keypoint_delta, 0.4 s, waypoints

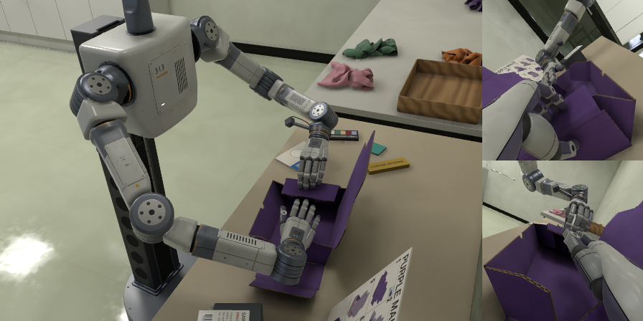R 66 918 939, -7 83 55, 41 -48 78, 29, tips 55 104 74, 27 144 97, 4 153 102, -18 145 97, -39 120 89. L 132 879 1121, -15 89 -43, 29 46 84, 50, tips 15 -17 124, 21 -81 125, 4 -84 126, -12 -75 122, -28 -76 109. Base. Camera 964, -4 57 82, 100 7 0

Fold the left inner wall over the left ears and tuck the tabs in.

R462487498553509479540513477t500500500i500500500m500500500r500500500l499503496 L501506501500502507498500498t500503500i500500500m500504500r500494500l500492500 B500500500
